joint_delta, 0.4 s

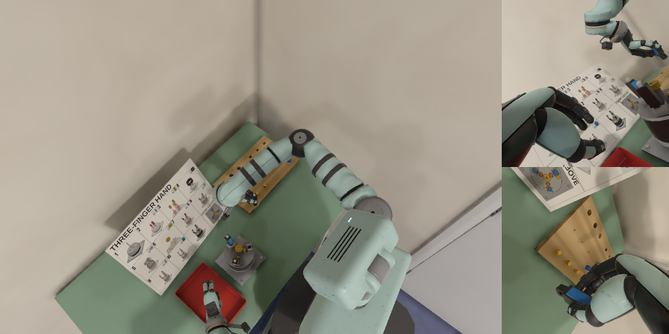R joints 91 46 -90 96 134 -137 134, 434 -208 975, -63 -35 -70, 74 -53 -40, 14, tips 13 26 104, 19 54 105, 5 51 105. L joints 44 79 -79 141 -25 -45 126, 374 130 960, 38 -48 -79, -73 36 -58, 24, tips 13 -21 104, 18 -58 105, 4 -58 105. Torso joints 282. Base. Camera 130 259 2086, 30 -44 -85, -84 -54 -1

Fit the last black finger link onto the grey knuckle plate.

R598362424453650554602486t501511496i499495499m500492497 L500500500500499501500499t500500500i500500501m500500500 B500500500
